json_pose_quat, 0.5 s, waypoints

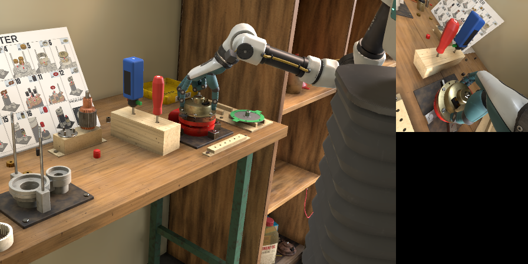R 458 -362 87, 0 0 -100, 100 -7 0, 72, tips 15 4 125, 24 92 126, 6 92 125, -10 42 56, -22 42 51. Base. Camera 351 975 557, 7 -92 -38, -99 -11 7
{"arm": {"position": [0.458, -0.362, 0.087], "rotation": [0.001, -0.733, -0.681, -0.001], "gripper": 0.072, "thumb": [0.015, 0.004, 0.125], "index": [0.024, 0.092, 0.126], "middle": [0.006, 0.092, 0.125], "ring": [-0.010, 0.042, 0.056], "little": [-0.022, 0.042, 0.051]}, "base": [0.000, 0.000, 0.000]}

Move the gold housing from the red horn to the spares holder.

{"arm": {"position": [0.450, -0.407, 0.111], "rotation": [0.000, -0.803, -0.596, 0.002], "gripper": 0.058, "thumb": [0.017, 0.039, 0.120], "index": [0.023, 0.074, 0.126], "middle": [0.006, 0.073, 0.123]}}
